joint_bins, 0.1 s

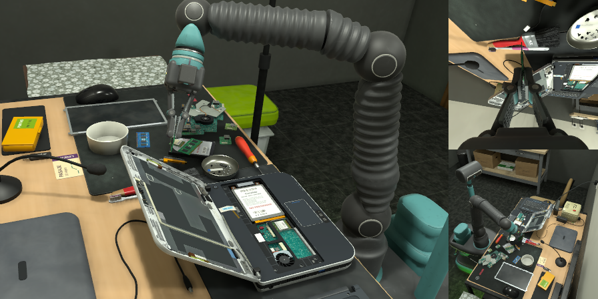R joints 27 5 85 35 86 76, 544 -95 111, 32 47 -82, -94 29 -20, 2. Torso joints 136. Camera 805 661 575, -38 -76 -53, -91 40 8

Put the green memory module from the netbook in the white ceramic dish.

133 136 120 129 126 126 0 128
